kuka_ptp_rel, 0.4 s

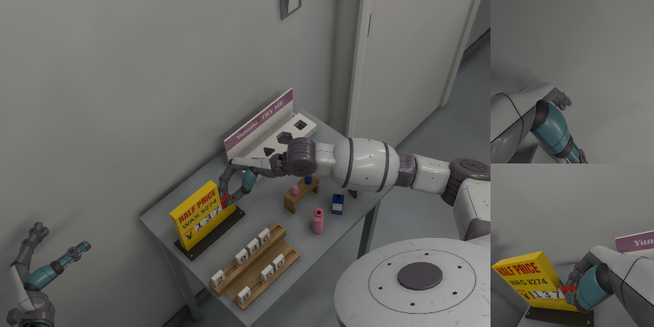R joints 71 46 -52 107 66 -40 60, 749 -33 86, -7 78 -62, 100 9 0, 6, tips 22 44 153, 31 69 154, 6 71 154. L joints 54 23 29 115 66 -80 75, 721 392 373, 44 -90 0, -88 -43 22, 119, tips 21 13 152, 30 -130 154, 6 -130 154. Torso joints 445. Camera 3 323 1346, 51 -30 -80, -59 -80 -8

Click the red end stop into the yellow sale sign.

R: PTP_REL {A1 -0.06, A2 0.07, A3 0.03, A4 0.07, A5 0.01, A6 0.02, A7 0.00}
R: GRIP(7.8)
R: SET_thumb({thumb_x -1.0, thumb_y -29.5, thumb_z 11.3})
R: SET_index({index_x 1.1, index_y 20.7, index_z 8.3})
R: SET_middle({middle_x -1.2, middle_y 10.1, middle_z 5.0})
